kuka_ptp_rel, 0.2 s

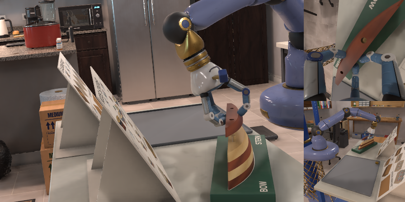R joints -51 57 -33 59 45 91 38, 451 389 132, -40 15 -90, 86 -29 -43, 28, tips 0 -30 133, 13 12 129, -14 12 129. Torso joints 532. Base. Camera 780 1428 441, -14 -97 -22, -98 16 -9

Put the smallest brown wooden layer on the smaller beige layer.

PTP_REL {A1 -0.31, A2 -0.41, A3 -0.04, A4 1.25, A5 -0.07, A6 -0.62, A7 -0.47}
GRIP(12.9)
